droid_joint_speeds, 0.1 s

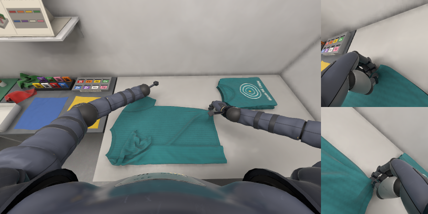R joints 48 64 -91 99 8 -34 83, 503 -337 857, 8 0 -100, 100 1 8, 0, tips 16 53 118, 22 61 126, 3 54 124, -12 51 122, -28 53 109. L joints 52 15 -80 58 19 -72 98, 632 146 834, 0 0 -100, -78 -63 0, 0, tips 18 -51 116, 21 -63 124, 4 -63 123, -13 -67 122, -27 -69 110. Torso joints 836. Base. Head 0 58. Camera 119 0 1533, 53 0 -85, 0 -100 0

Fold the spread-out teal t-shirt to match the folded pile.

[0.00, 0.00, 0.00, 0.00, 0.00, 0.00, 0.00, 1.00, 0.000, 0.000, 0.000, 0.000, 0.000, 0.000, 0.000, 0.000, 0.000, 0.000, 0.000, 0.000, 0.000, 0.000, 0.000, -0.01, 0.00, 0.00, 0.02, -0.01, -0.01, 0.02, 1.00, -0.007, 0.022, 0.007, 0.000, 0.000, 0.000, 0.000, 0.000, 0.000, 0.000, 0.018, 0.000, 0.000, 0.018, 0.000, 0.000, 0.000, 0.000, 0.00, 0.00, 0.00]
